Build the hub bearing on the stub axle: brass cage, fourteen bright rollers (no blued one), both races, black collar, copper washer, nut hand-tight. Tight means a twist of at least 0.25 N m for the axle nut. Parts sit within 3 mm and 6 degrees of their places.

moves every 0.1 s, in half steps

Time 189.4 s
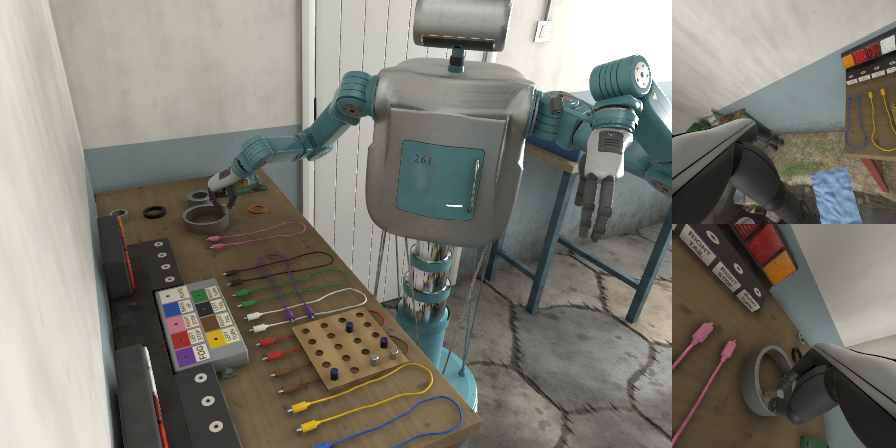C529 R424664573496594533400498496002t515535624i516560625m506545563e489631619 L605591428500600500530500595096t515512623i521394624m504394625e668587467

R488498611502524501500
R492498612502524501500
R495498613501524502500e547484532
R497500613501524502500e544482529
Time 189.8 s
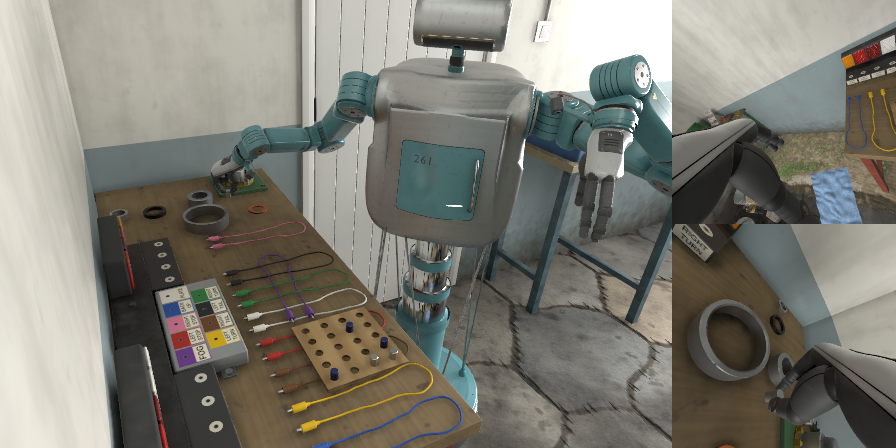C529 R422664597502594534401497514002t515535624i516560625m506545563e499628626 L605591427500600500530500595096t515512623i521394624m504394625e668587467

R500500612500524500500e541482524
R504502611500524500500e540484520
R507504608500522500500e536484518
R508506598502520501500
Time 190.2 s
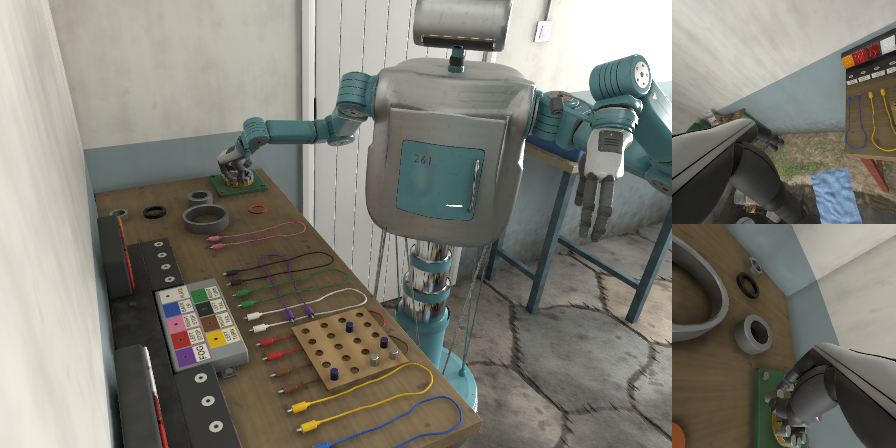C529 R423664621508594533405497531002t515535624i516560625m506545563e508624631 L605591428500600500530500595096t515512623i521394624m504394625e668587467

R506508581502516501500e525504501
R506510552502510501500e519516491
R503512526500504500500e512518487
R502508509500502500500e505512491
